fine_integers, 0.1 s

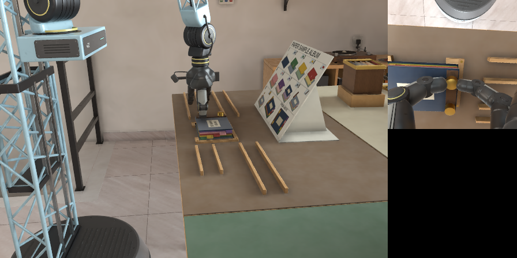R 547 -53 43, -1 1 -100, -7 100 1, 15, tips 0 -21 157, 30 126 156, 0 17 159, -30 126 156. Camera 526 -1330 448, -1 94 -34, 100 -1 -3
54679,-5287,4265,1111,-31337,-101,1469,0,-2128,15708,3035,12597,15579,0,1670,15891,-3034,12606,15570

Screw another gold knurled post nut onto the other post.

54855,-5327,4258,-7001,-30606,50,0,0,-569,14870,3034,12641,15570,0,-933,14303,-3034,12651,15562
